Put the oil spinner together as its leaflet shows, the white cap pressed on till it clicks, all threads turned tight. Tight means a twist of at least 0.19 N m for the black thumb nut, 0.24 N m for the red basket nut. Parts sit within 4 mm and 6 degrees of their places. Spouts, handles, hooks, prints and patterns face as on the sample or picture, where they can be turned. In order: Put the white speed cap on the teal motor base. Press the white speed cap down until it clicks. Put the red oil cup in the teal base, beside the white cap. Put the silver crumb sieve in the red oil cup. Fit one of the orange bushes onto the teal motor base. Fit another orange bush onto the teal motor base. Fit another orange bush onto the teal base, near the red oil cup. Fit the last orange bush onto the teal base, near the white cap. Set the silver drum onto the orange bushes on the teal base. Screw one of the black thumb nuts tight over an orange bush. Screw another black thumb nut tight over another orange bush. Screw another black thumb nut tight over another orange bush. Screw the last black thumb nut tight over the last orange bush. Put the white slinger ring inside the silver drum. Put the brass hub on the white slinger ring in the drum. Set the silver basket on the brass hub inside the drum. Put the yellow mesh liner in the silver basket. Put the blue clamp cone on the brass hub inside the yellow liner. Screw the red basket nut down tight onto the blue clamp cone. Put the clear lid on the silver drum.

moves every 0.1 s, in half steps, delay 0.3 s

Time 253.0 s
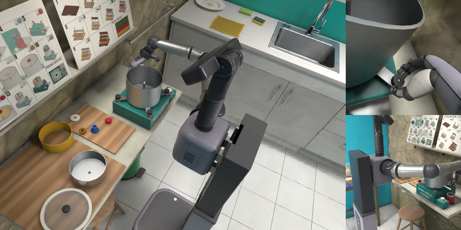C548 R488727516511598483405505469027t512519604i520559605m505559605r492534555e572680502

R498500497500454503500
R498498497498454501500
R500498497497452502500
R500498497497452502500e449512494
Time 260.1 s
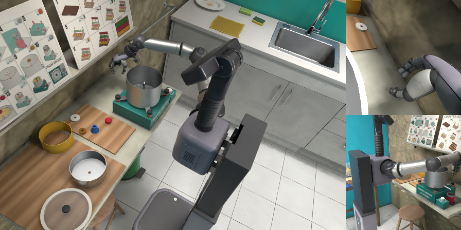C548 R462718510500599488400500505031t512517604i519561605m506561606r492534555e558672500

R431574401510512500500e414492455
R449566415510510500500e427494458
R463552433507508499500
R480532458
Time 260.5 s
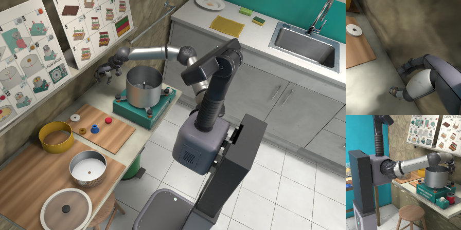C548 R446728496500600495401500513031t512517604i519561605m506561606r492534555e542670494

hold
hold
hold
hold
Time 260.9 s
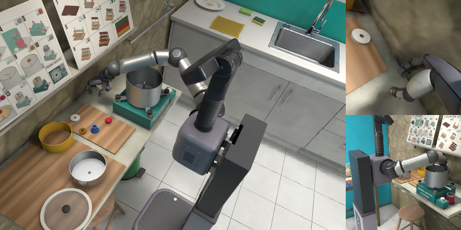C548 R439737485500600500402500518031t512517604i519561605m506561606r492534555e532669488

hold
R500498497
B499503499
B497512495
B494526490
B491539485
